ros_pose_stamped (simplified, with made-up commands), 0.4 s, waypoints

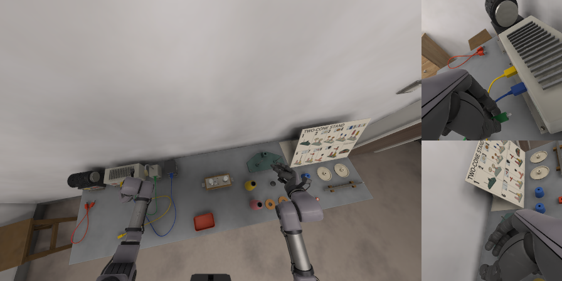R 392 -307 286, 73 53 -43, 27 -80 -53, 22, tips 15 28 124, 22 66 125, 5 65 125, -11 40 66, -27 38 59. L 299 444 71, 10 -9 -99, 35 -93 12, 4, tips 13 -35 125, 21 -54 127, 5 -55 126, -12 -42 56, -28 -40 52. Base. Head 0 65. Camera 221 0 938, 42 0 -91, 0 -100 0
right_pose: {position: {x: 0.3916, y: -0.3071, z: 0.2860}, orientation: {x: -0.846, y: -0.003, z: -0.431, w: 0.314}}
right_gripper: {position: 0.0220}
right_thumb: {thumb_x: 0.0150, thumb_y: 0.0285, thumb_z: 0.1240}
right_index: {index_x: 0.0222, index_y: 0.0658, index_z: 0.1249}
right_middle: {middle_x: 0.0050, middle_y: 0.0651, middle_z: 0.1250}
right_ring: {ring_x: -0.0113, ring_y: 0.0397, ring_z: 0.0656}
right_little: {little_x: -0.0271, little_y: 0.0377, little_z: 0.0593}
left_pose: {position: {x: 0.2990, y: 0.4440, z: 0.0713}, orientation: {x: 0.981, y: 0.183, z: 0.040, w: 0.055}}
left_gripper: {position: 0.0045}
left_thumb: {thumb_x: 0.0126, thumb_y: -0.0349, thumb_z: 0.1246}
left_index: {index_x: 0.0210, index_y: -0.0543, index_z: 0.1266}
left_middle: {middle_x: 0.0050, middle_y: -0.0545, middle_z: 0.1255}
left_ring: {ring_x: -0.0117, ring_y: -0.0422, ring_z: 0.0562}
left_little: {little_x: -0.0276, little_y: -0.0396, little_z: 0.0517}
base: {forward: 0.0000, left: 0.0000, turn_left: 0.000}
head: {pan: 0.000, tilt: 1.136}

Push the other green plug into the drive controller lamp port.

right_pose: {position: {x: 0.3924, y: -0.3075, z: 0.2860}, orientation: {x: -0.847, y: 0.000, z: -0.429, w: 0.316}}
right_gripper: {position: 0.0217}
right_thumb: {thumb_x: 0.0150, thumb_y: 0.0278, thumb_z: 0.1240}
right_index: {index_x: 0.0221, index_y: 0.0662, index_z: 0.1252}
right_middle: {middle_x: 0.0050, middle_y: 0.0650, middle_z: 0.1251}
right_ring: {ring_x: -0.0115, ring_y: 0.0398, ring_z: 0.0654}
right_little: {little_x: -0.0274, little_y: 0.0378, little_z: 0.0586}
left_pose: {position: {x: 0.3310, y: 0.4440, z: 0.0553}, orientation: {x: 0.988, y: 0.134, z: 0.045, w: 0.066}}
left_gripper: {position: 0.0001}
left_thumb: {thumb_x: 0.0205, thumb_y: -0.0736, thumb_z: 0.1052}
left_index: {index_x: 0.0190, index_y: -0.0315, index_z: 0.1162}
left_middle: {middle_x: 0.0050, middle_y: -0.0361, middle_z: 0.1150}
left_ring: {ring_x: -0.0116, ring_y: -0.0422, ring_z: 0.0561}
left_little: {little_x: -0.0274, little_y: -0.0397, little_z: 0.0516}
base: {forward: 0.0000, left: -0.0002, turn_left: -0.001}
head: {pan: -0.001, tilt: 1.135}
